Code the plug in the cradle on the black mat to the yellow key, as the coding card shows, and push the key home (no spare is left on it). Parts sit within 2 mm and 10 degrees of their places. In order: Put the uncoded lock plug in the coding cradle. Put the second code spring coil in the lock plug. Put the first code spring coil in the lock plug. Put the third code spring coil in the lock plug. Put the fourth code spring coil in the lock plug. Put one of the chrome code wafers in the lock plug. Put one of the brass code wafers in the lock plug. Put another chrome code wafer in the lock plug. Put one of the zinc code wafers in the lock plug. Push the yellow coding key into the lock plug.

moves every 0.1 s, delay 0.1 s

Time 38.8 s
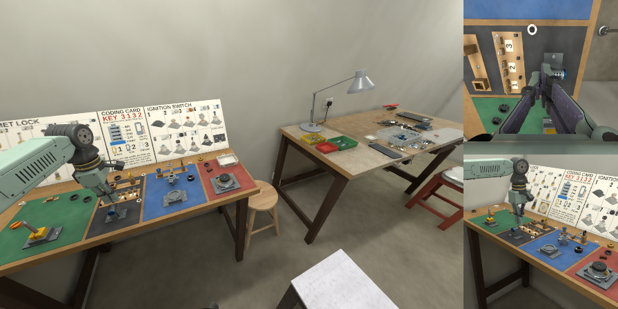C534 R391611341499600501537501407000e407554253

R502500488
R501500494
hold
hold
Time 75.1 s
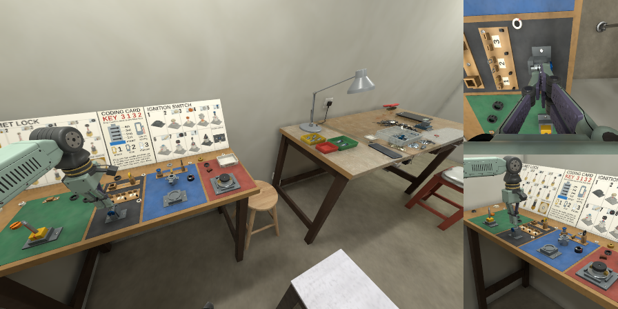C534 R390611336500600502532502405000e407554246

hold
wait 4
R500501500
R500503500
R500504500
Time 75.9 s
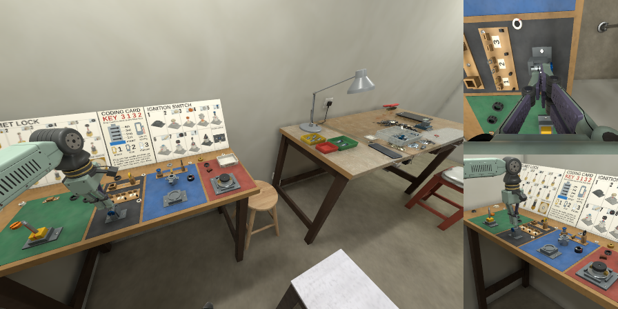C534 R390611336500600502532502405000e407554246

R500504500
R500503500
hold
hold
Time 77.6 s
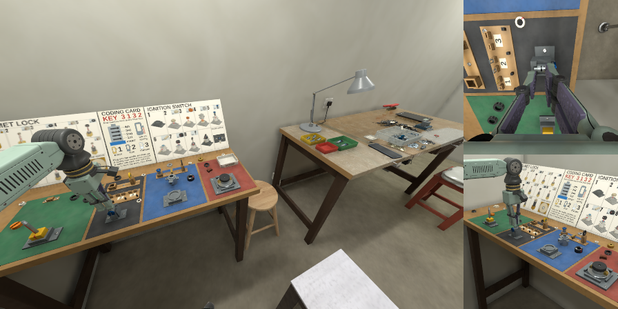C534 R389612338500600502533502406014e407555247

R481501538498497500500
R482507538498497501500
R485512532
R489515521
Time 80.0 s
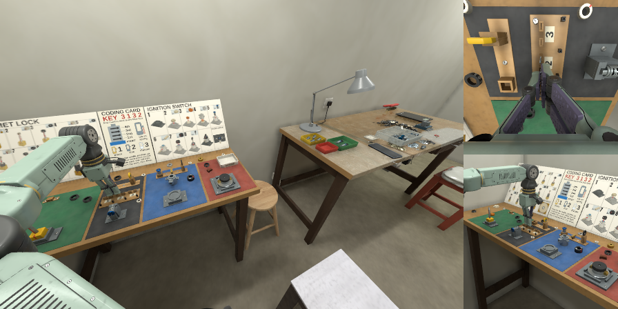C534 R379620358499600500537500407000e410563273

R500496500
R501490498
R504481493
R507476485500500499500
R513479472500502499500
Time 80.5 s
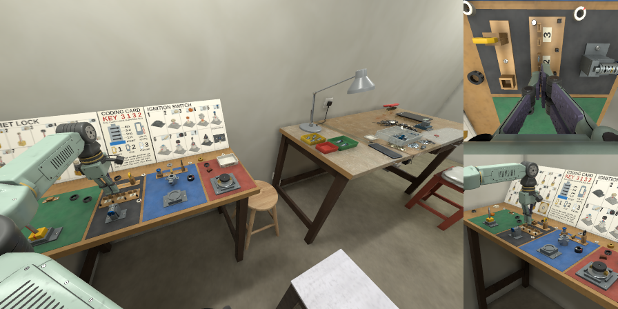C534 R380616357499600500537500407000e410560271

R519487463500504499500
R519493464
R515497471499502499500
R511501480
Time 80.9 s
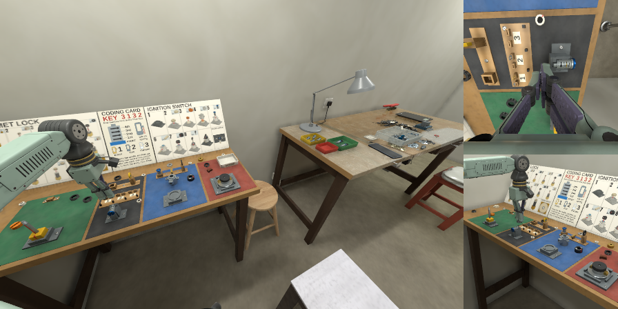C534 R386609343499600501533501406000e408555255

R507502487
R503501493
R501501498
hold
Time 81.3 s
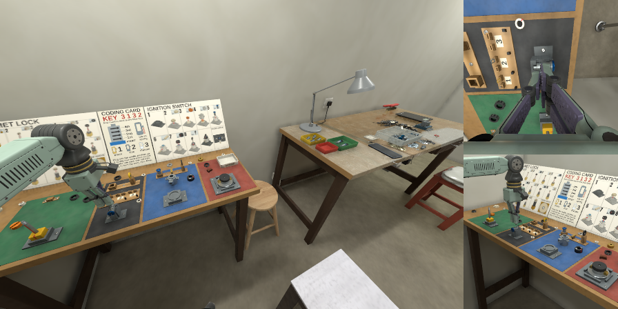C534 R390609337500600500532500405000e408553248

hold
hold
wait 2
R500502500501500501500
R500504501501500502500
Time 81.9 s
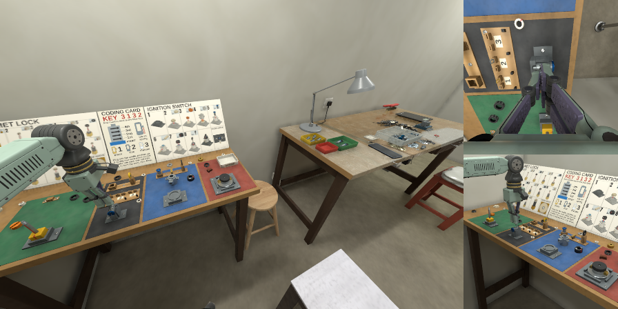C534 R390610337500600500532500405000e407554248

R500503501
hold
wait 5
R500502500
R500503500
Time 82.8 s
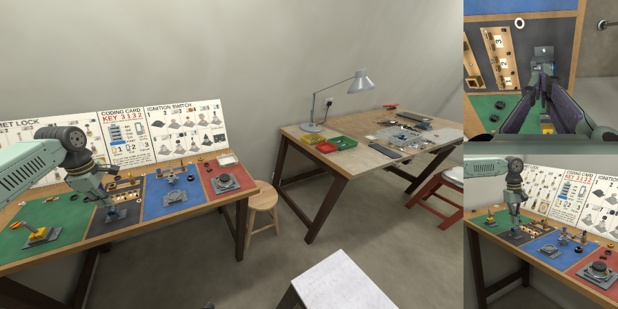C534 R390611337498600501532501405000e407554248

R500505500
R500506500
hold
hold
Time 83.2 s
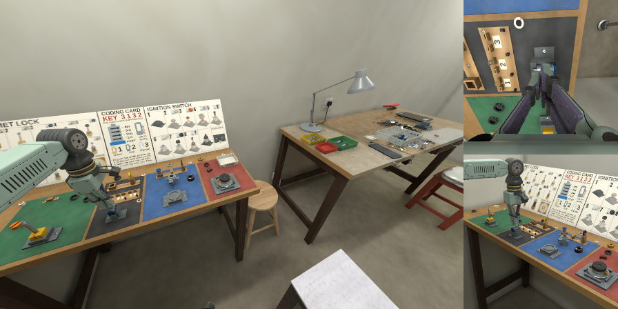C534 R390613337499600501532501405000e407555248

hold
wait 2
R500500500500500500510
R500500500500500500508
hold
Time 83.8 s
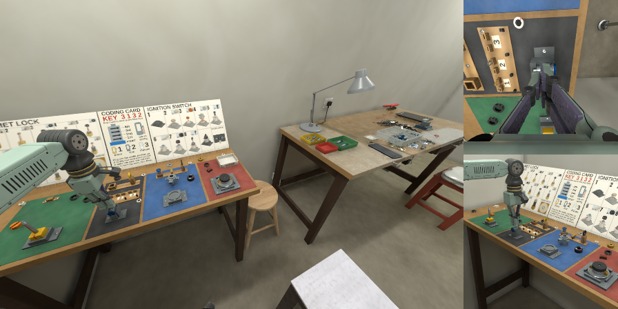C534 R390613337498600501532501405001e407555248

hold
hold
hold
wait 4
R502495502498491501510
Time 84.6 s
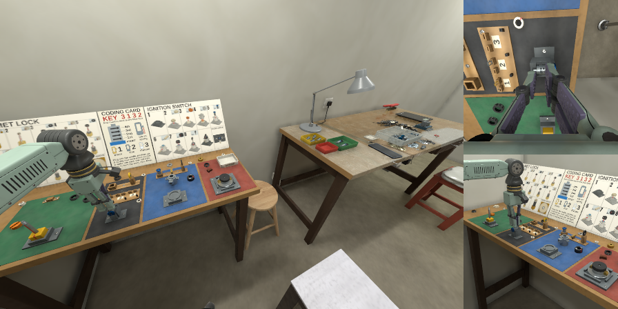C534 R390613337498600501532501405014e407555248

R504491504496481502500
R506491507495471502500e503496519
R508494509493465503500e503500525
R508496509492462503500e506495528
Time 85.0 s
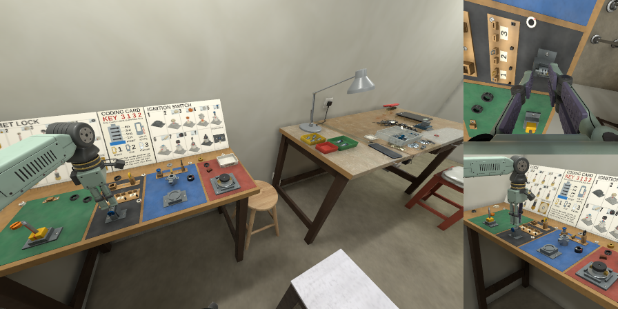C534 R392610339497600494562497422024e408552252

R508495509493462503500
R508495509493461503500
R507496509492462503500
R507495509492461504500
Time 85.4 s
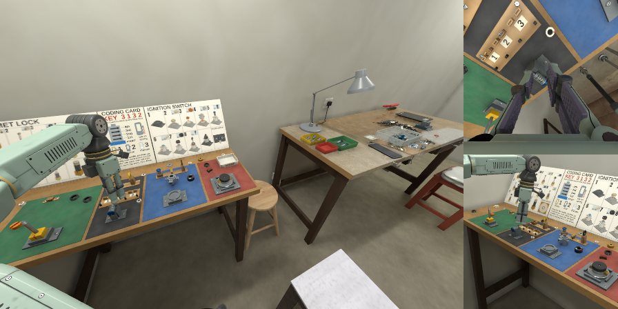C534 R395608343500598481595494469024e411550264

R507495508493462504500
R507496507494467503500
R505497506495474502500
R503498504496481501500
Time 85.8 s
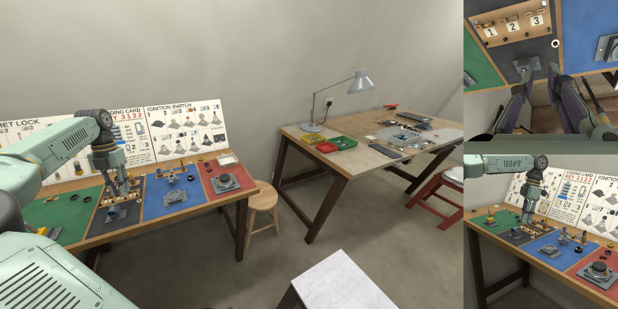C534 R398606346508596473598498522024e415549275

R502499502497488501500
R502500501499494501500
hold
R499500500
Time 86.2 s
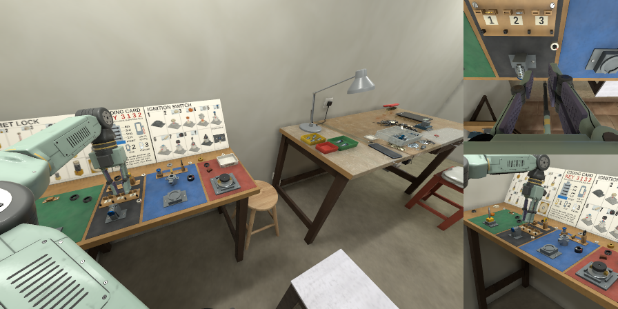C534 R399605347511595471593500537024e416550278

hold
B502500500
B509500500
B523501500
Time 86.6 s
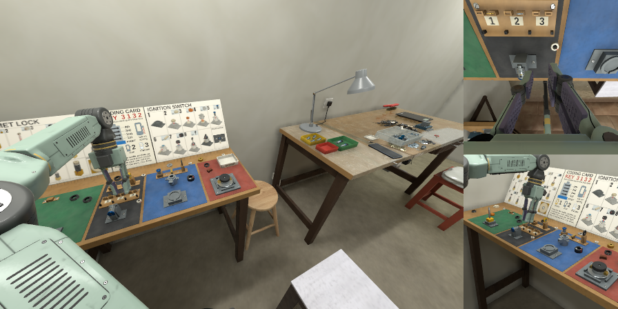C534 R399605347511595471593500537024e416550278

B538502500
B549502500
R500501501 B554502500
B551502499
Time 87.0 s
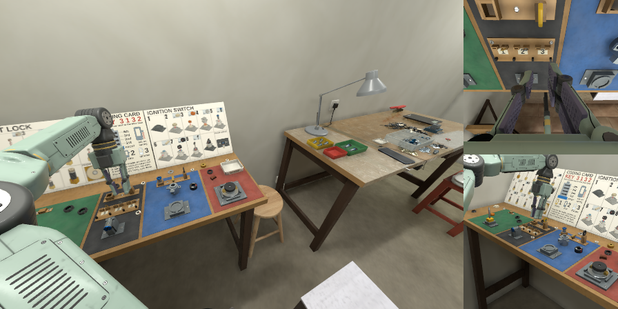C534 R399605347511595471593500537024e417550275

B543501499
B530501500
B513501500
hold
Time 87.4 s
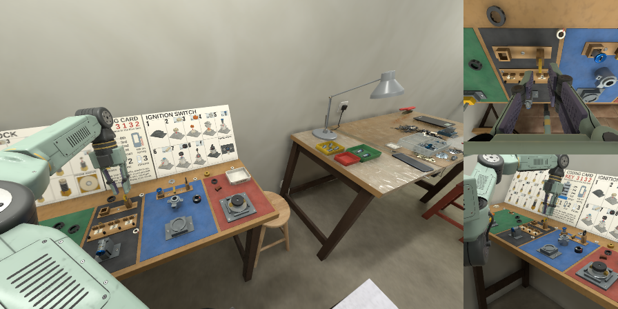C534 R399606347511595471593500537024e417550276

hold
hold
hold
hold
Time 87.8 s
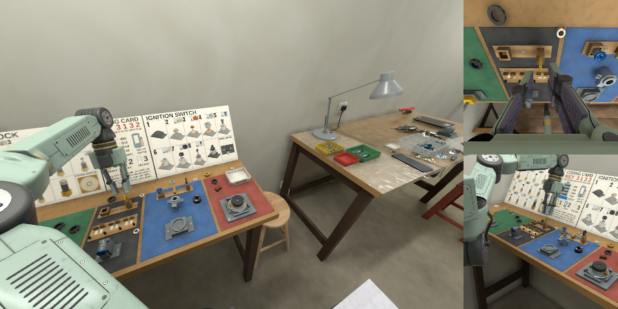C534 R399605347511595471593500537024e416550278

hold
R500512499
R500524497
R500524497
R500515500
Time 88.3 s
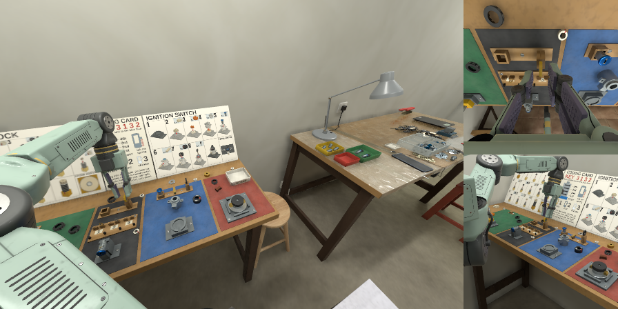C534 R399610347511595471593500537024e415552277

R501507500
R500503500
hold
hold
